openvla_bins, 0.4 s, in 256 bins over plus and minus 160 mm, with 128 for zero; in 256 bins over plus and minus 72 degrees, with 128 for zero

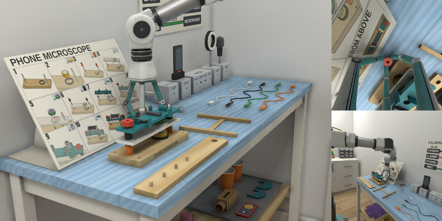R -61 53 1226, 3 96 28, 85 12 -51, 24, tips 0 -15 199, 17 9 199, -19 10 199. Base. Camera 412, -3 -96 -28

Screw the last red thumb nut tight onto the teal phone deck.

131 73 109 128 124 127 13 128 128 128 128 128 128 128 129 128 128 128 128
